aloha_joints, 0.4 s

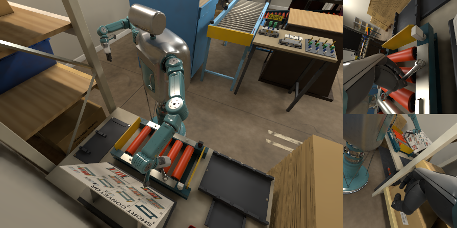R joints 102 109 -96 125 120 -70 -61, 288 -380 195, 0 0 -100, 31 95 0, 9, tips 17 30 106, 18 64 107, 7 44 75. L joints 92 65 -104 47 97 -110 141, 366 594 109, 2 -32 -95, 97 -21 9, 9, tips 15 -34 125, 21 -58 126, 4 -58 125. Torso joints 306. Base. Camera 518 920 941, -35 -55 -76, -85 53 1
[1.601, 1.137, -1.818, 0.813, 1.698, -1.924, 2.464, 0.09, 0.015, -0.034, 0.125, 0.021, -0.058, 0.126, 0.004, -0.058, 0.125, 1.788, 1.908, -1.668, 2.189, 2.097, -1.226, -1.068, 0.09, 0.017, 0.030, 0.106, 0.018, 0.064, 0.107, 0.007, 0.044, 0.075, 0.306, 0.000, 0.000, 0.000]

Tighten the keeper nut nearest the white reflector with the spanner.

[1.628, 1.215, -1.829, 0.997, 1.593, -1.897, 2.364, 0.00, 0.016, -0.045, 0.122, 0.020, -0.051, 0.123, 0.004, -0.055, 0.124, 1.789, 1.909, -1.668, 2.189, 2.097, -1.227, -1.068, 0.09, 0.018, 0.030, 0.106, 0.018, 0.064, 0.107, 0.007, 0.044, 0.075, 0.306, 0.000, 0.000, 0.000]
